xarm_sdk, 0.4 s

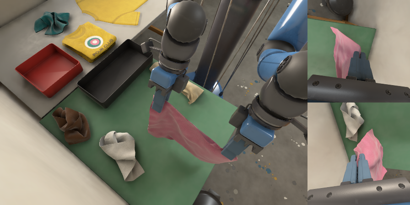R 575 40 1069, 41 5 -91, -91 2 -41, 6. L 577 249 1080, 41 0 -91, 91 1 41, 3. Base. Camera 763 158 1503, -38 -28 -88, -60 80 1
right.set_servo_cartesian([575.5, 39.6, 1069.5, -155.9, 2.8, -89.8])
right.set_gripper_position(58)
left.set_servo_cartesian([576.5, 248.6, 1079.9, 155.8, 0.2, 90.3])
left.set_gripper_position(25)
base.move(0.0, 0.0, 0.0)

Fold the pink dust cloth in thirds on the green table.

right.set_servo_cartesian([601.6, 31.8, 1055.6, -154.9, 1.1, -89.8])
right.set_gripper_position(51)
left.set_servo_cartesian([602.6, 246.7, 1065.1, 154.6, 0.5, 90.3])
left.set_gripper_position(34)
base.move(0.1, 0.0, 0.0)
